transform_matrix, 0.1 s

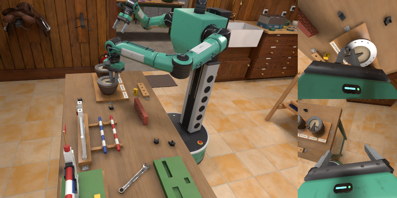R 456 -414 266, 56 12 -82, 20 -98 0, 110. L 677 105 122, 0 0 -100, 65 -76 0, 21. Base. Camera 1030 1105 698, -43 -72 -55, -88 46 9
right matrix: 0.802 0.204 0.562 0.456 0.167 -0.979 0.118 -0.414 0.574 -0.001 -0.819 0.266; gripper: 0.110
left matrix: 0.759 0.651 0.001 0.677 0.651 -0.759 0.000 0.105 0.001 0.001 -1.000 0.122; gripper: 0.021
base: 0.000 0.000 0.000

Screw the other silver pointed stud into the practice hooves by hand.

right matrix: 0.802 0.204 0.562 0.456 0.167 -0.979 0.117 -0.414 0.574 0.000 -0.819 0.266
left matrix: 0.373 0.928 0.000 0.678 0.928 -0.373 0.002 0.104 0.002 0.000 -1.000 0.122
